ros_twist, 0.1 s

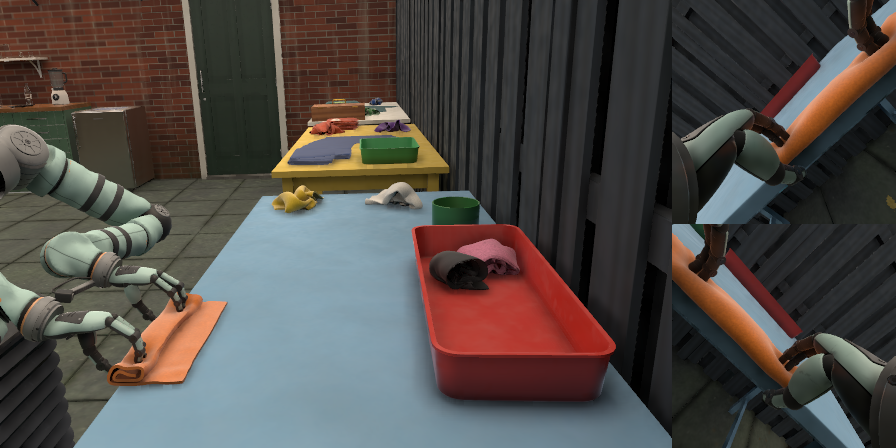R 413 -77 9, 48 0 -88, 88 0 48, 41, tips 13 13 104, 18 67 105, 3 66 105. L 419 88 10, 48 0 -88, -88 0 -48, 41, tips 13 -13 105, 18 -66 105, 4 -66 105. Base. Camera 780 -773 425, -6 96 -29, 100 5 -4

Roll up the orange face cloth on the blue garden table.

right_twist: {linear: {x: 0.000, y: 0.000, z: 0.000}, angular: {x: 0.00, y: 0.00, z: 0.00}}
right_gripper: {position: 0.040}
right_thumb: {thumb_x: 0.000, thumb_y: 0.000, thumb_z: 0.000}
right_index: {index_x: 0.000, index_y: 0.000, index_z: 0.000}
right_middle: {middle_x: 0.000, middle_y: 0.000, middle_z: 0.000}
left_twist: {linear: {x: 0.000, y: 0.000, z: 0.000}, angular: {x: 0.00, y: 0.00, z: 0.00}}
left_gripper: {position: 0.040}
left_thumb: {thumb_x: 0.000, thumb_y: 0.000, thumb_z: 0.000}
left_index: {index_x: 0.000, index_y: 0.000, index_z: 0.000}
left_middle: {middle_x: 0.000, middle_y: 0.000, middle_z: 0.000}
cmd_vel: {linear: {x: 0.000, y: 0.000}, angular: {z: 0.00}}
